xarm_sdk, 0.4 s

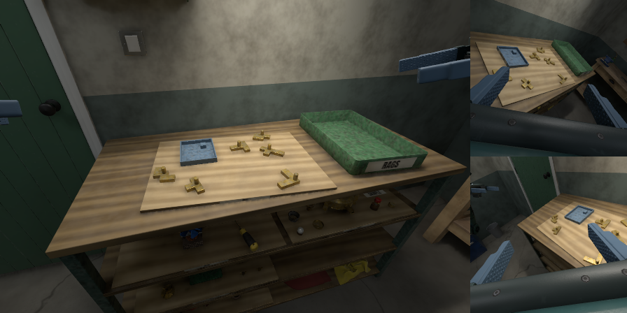R 446 -310 411, 43 85 -30, 89 -46 -4, 110. L 413 313 362, 74 -63 -25, -55 -77 32, 110. Base. Head -3 33. Camera 117 -5 471, 84 -5 -55, -6 -100 0
right.set_servo_cartesian([446.1, -310.1, 411.0, -171.8, -72.5, 54.7])
right.set_gripper_position(850)
left.set_servo_cartesian([413.1, 312.5, 361.9, 127.9, -66.3, 14.3])
left.set_gripper_position(850)
base.move(0.0, 0.0, 0.0)
head.move(-3.3, 33.1)

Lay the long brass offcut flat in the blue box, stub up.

right.set_servo_cartesian([447.2, -310.6, 410.5, -171.5, -72.5, 54.4])
left.set_servo_cartesian([414.2, 312.1, 361.7, 128.0, -66.2, 14.2])
base.move(91.1, -59.4, -2.7)
